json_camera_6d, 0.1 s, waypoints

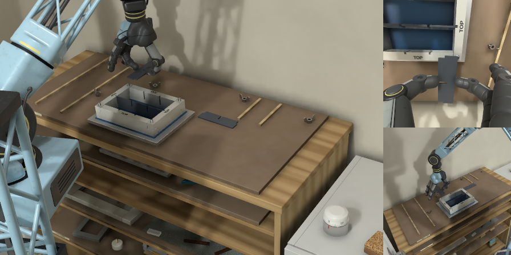R -152 -174 1958, 6 82 57, -81 -29 51, 30, tips 0 -28 158, 30 101 174, 0 25 160, -30 96 176. Camera 1010, -6 -84 -54
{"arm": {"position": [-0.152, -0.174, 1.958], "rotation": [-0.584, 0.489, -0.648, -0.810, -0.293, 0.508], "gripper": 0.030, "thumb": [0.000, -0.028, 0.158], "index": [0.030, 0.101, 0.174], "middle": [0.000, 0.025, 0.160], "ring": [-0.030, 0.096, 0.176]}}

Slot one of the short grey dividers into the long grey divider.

{"arm": {"position": [-0.131, -0.163, 1.930], "rotation": [-0.605, 0.464, -0.647, -0.795, -0.303, 0.526], "gripper": 0.016, "thumb": [0.000, -0.024, 0.156], "index": [0.030, 0.097, 0.175], "middle": [0.000, 0.017, 0.157], "ring": [-0.030, 0.094, 0.176]}}
